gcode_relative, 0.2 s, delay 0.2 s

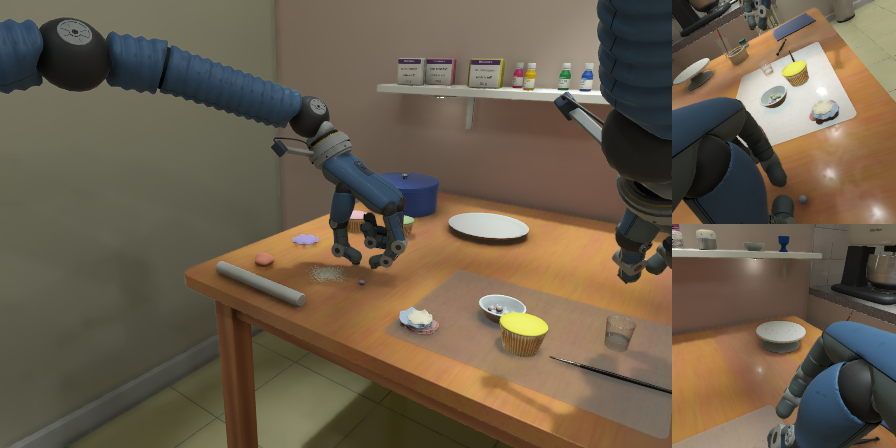R 820 -594 158, 45 27 -85, 70 -70 15, 2, tips 26 55 198, 29 95 200, 11 70 119, -18 65 106. L 814 -140 38, -7 -2 -100, -25 97 -1, 3, tips 30 -54 176, 32 -97 178, 11 -70 120, -18 -65 106. Camera 88 -616 421, 75 57 -33, 61 -80 1

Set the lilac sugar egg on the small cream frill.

T1 G91 G1 X-0.1 Y-0.1 Z0.0 A0.0 B0.0 C0.0 S2.1
T2 G91 G1 X-3.2 Y-1.1 Z-12.3 A0.1 B-0.8 C-1.4 S3.0
